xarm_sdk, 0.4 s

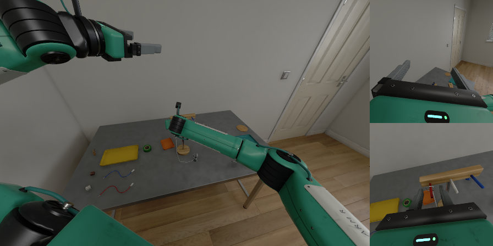R 662 334 294, 71 48 -51, 56 -83 1, 42. L 478 324 699, 98 -20 -7, -21 -94 -26, 110. Camera 135 39 711, 75 33 -58, 40 -92 0
right.set_servo_cartesian([661.6, 334.0, 294.2, 179.0, -59.2, 35.1])
right.set_gripper_position(326)
left.set_servo_cartesian([477.9, 323.7, 698.9, -105.6, -74.6, -86.5])
left.set_gripper_position(850)

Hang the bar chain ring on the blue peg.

right.set_servo_cartesian([667.6, 337.8, 290.3, 179.1, -59.2, 35.1])
left.set_servo_cartesian([478.1, 323.7, 698.6, -105.4, -74.6, -86.7])
